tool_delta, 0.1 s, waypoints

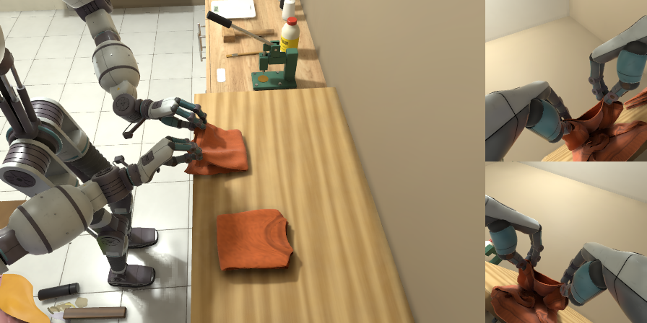R -141 835 661, 82 47 31, 43 -88 19, 0, tips 22 50 151, 28 69 154, 6 62 152. L -138 841 782, 87 46 -20, -45 89 12, 0, tips 21 -52 152, 29 -71 154, 6 -69 152. Base. Camera 922, 0 80 60, 100 0 0

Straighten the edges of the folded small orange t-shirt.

R505473498496499499500t503525489i501481492m500496498 L504523499510498503500t504475489i500519492m500505498 B500500500
